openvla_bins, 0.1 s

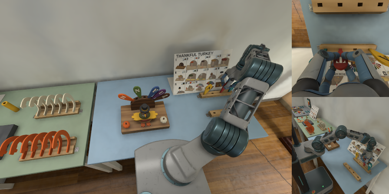R 571 -83 846, 0 58 81, -80 -49 36, 11, tips 0 -15 157, 16 0 157, 0 15 157, -15 0 157. Base. Head -7 54. Camera 742, 0 -59 -81

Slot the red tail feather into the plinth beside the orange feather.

126 128 122 128 128 128 0 128 128 128 128 128 128 128 128 128 128 128 128 128 128 128 128 128
